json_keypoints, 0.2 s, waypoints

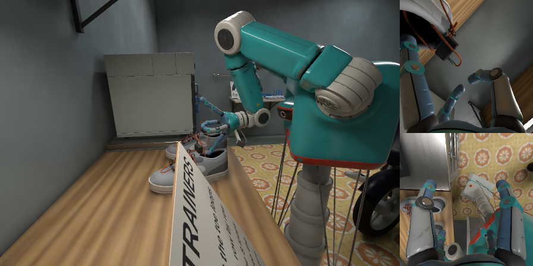R 306 -201 274, 0 2 -100, -94 34 1, 126, tips 0 -73 123, 73 0 123, 0 73 123, -73 0 123. L 405 210 180, 80 59 -11, -60 80 1, 13, tips 0 13 111, 96 0 109, 0 -13 111, -97 0 108. Base. Camera 207 803 364, 31 -90 -30, -95 -32 -3
{"right": {"points": [305.7, -203.3, 393.9, 374.5, -225.7, 273.5, 237.3, -175.6, 274.3], "thumb": [0.0, -72.6, 123.2], "index": [72.8, 0.0, 123.0], "middle": [0.0, 72.9, 123.2], "ring": [-72.7, 0.0, 123.1]}, "left": {"points": [308.8, 138.7, 192.3, 394.7, 223.2, 179.6, 414.5, 196.5, 179.4], "thumb": [0.0, 13.3, 111.3], "index": [96.0, 0.0, 108.6], "middle": [0.0, -13.3, 110.9], "ring": [-96.6, 0.0, 108.2]}, "base": [0.0, 0.0, 0.000]}

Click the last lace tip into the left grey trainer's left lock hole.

{"right": {"points": [305.9, -203.0, 393.8, 374.7, -225.5, 273.4, 237.4, -175.4, 274.2], "thumb": [0.0, -72.4, 123.2], "index": [73.1, 0.0, 123.0], "middle": [0.0, 72.8, 123.3], "ring": [-72.7, 0.0, 123.2]}, "left": {"points": [306.4, 136.9, 198.8, 392.3, 221.3, 186.3, 412.0, 194.9, 186.1], "thumb": [0.0, 13.9, 111.6], "index": [96.1, 0.0, 108.4], "middle": [0.0, -13.4, 111.1], "ring": [-96.2, 0.0, 108.6]}, "base": [0.2, 0.0, 0.000]}
